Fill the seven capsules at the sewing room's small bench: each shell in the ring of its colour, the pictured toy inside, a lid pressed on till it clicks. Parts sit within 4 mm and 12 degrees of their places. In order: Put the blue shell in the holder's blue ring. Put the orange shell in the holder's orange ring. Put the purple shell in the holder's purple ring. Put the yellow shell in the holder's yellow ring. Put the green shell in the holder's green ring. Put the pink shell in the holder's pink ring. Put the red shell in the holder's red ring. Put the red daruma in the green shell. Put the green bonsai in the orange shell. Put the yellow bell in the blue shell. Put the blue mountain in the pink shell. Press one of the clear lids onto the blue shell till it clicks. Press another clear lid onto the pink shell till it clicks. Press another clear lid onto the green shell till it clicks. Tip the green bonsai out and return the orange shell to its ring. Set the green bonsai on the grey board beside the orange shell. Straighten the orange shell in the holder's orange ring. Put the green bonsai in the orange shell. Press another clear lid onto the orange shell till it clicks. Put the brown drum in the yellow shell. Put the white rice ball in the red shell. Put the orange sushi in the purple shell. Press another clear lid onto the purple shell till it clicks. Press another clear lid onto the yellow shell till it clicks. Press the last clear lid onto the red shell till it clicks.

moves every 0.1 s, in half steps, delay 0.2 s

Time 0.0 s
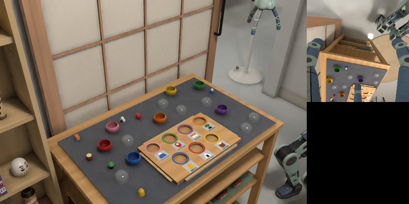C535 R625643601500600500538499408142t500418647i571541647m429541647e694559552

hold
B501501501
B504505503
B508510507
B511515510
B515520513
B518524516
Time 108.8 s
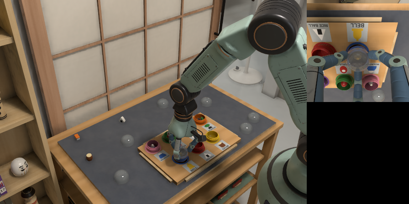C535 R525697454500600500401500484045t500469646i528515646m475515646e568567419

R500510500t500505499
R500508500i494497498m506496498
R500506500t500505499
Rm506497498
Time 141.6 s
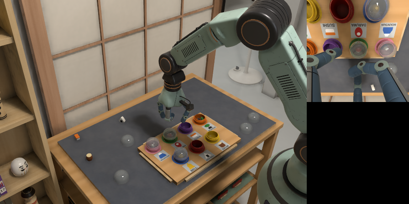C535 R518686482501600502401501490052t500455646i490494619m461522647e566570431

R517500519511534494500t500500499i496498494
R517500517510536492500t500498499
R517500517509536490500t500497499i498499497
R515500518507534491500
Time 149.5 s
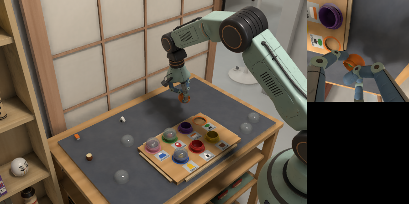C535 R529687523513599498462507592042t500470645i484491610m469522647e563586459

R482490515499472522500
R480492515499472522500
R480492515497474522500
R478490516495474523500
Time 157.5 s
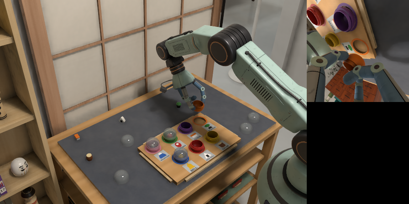C535 R543692514543580459531530590042t500470645i484491610m469522647e558605472

R505526496497506497500
R501530497
R500530500
R500518500
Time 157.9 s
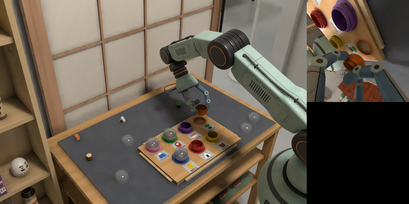C535 R546697511543574448543534584042t500470645i484491610m469522647e559612477

hold
hold
R494512496
R488526491501498502500
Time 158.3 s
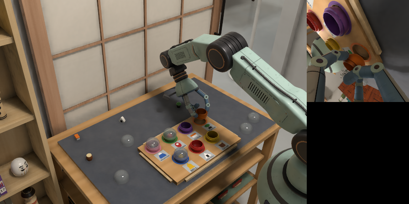C535 R546700511543574448543534584042t500470645i484491610m469522647e559613477

R491530493
R497524497
R500514500
R500506500
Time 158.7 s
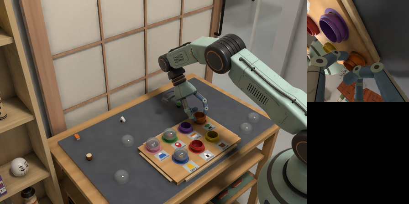C535 R545705510543574449542534584042t500470645i484491610m469522647e557616477

hold
hold
Rt500495499m493504500
Rm493504501
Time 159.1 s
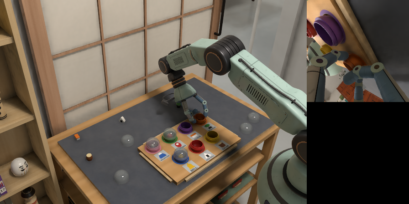C535 R545706510543574449542534584042t500470645i484491610m468522647e557616477

Rt500496500m493504501
Rm494503500
Rm495501499
hold
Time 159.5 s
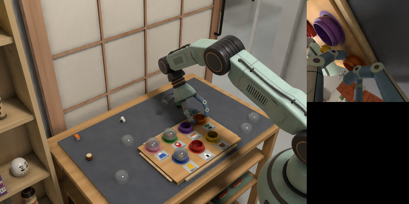C535 R545706510543574449542534584051t500465645i484491610m461526648e557616477

Rm498499499
hold
hold
R499494498t500471501i533519531m504497499
R499486498i553530537
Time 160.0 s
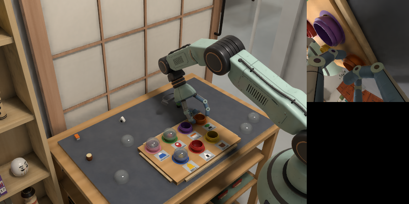C535 R545706510543574449542534584053t500465645i484491610m457525647e557616477

R499480498t500478500i548527528m504497500
R500478500t500491500m504498500
R500474500m503498500
R500470500t500493500i514508504
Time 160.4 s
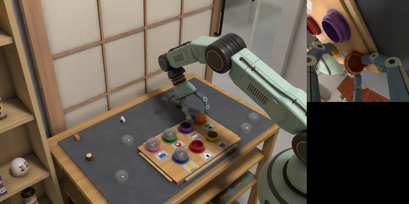C535 R545702510542575449542534584070t500437647i518510642m461522646e557614477

R500480500t500498500i503502501m507496499
R500492500t500506501i492496498m512493498
Rt500512501i487493496m514492496
Rt500516499i505503501m495503501
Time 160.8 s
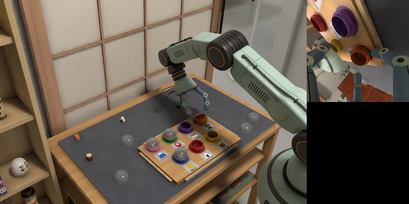C535 R545697510543575449542534584076t500434648i531518646m469518646e558611476

Rt500515498
Rt500512498
Rt500502499i503502500m497502500
R500494500502498499500t500501500i490494498m509495499
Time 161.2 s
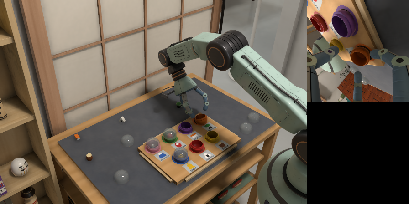C535 R545697510543574449542534584069t500451647i533519647m466520646e558611476

R498478501503492501500t500508500i492495500m507496500
R497468503504484505500t500512500i490494500m510494500
R494470506507474508500t500512501i497498501m508495501
R493476511510468509500t500511500i496498500m504498500
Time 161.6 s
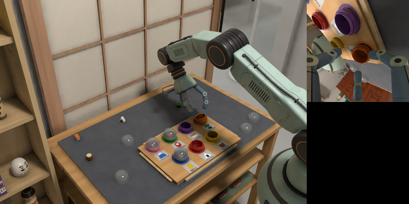C535 R544693510545576453537533587053t500460646i527515646m472516646e558607473

R490482514510468509500t500511500i497498500m503498500
R488486515508468512500t500503499i493496498m506497498
R489490517507466513500t500502500i498499500m502499500
R489490517507466513500t500503499i498499499m503498499
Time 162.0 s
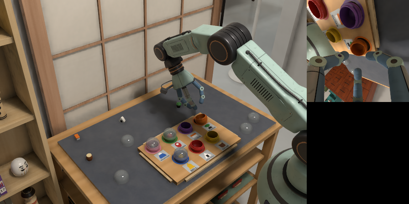C535 R542689513548582469512529595036t500472646i522513646m478513646e557600468

R489492517507466513500t500501500i502501501m499501501
R490494519507468513500t500502499i498499499m502499499
R490496519505468513500t500501501i501501501m498501501
R489498517505466513500t500502500i497498499m503498499
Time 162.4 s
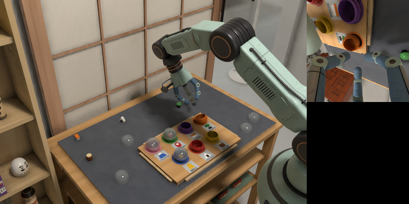C535 R540688518545588485485524596033t500474646i521512646m480512646e557595463

R489498517505466513500t500506498i492495497m508495497
R491498516503468514500t500500501i502501501m498501501
R491498518500468513500t500499501
R490500519500468513500
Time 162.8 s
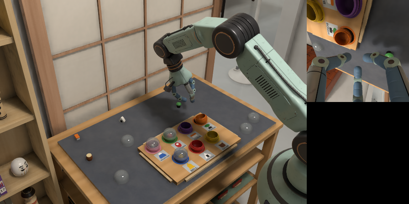C535 R538688521539592497462519590024t500478645i516509644m484509645e558592460

R490502519499468515500t500499500
R491500518499466515500
R491502518498466513500
R490502519496468514500
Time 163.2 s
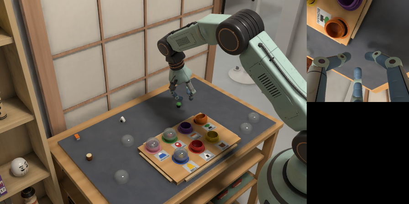C535 R535688526529596504439515578034t500475647i522513647m478512647e560588459

R490504520496468512500
R492506520496468512500
R491506518494468513500
R490508520494466513500
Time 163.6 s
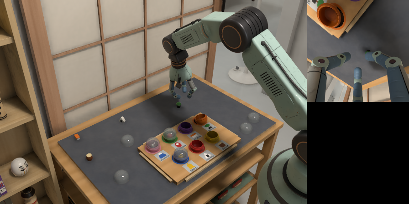C535 R533689530518598508421510560034t500475647i522513647m478513647e562587459

R490512520491466512500
R491514518491468512500
R493518517491468512500
R493522515493470509500
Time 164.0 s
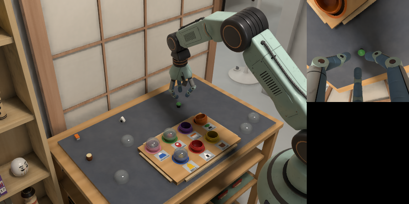C535 R530691534506600504406504535034t500475647i522513647m478513647e565589464

R493528511494478506500
R496526508495486504500
R499514504499494503500
hold
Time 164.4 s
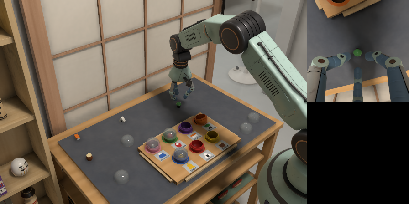C535 R529697537500600500402500518034t500475647i522513647m478513647e565593469

R499500498
hold
R500506500
R502518499
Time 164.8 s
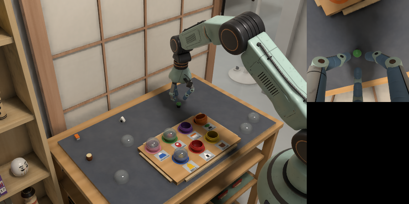C535 R529697537500600500402500518034t500475647i522513647m478513647e565593469

R504528499
R502534499
R500532500
R500524500
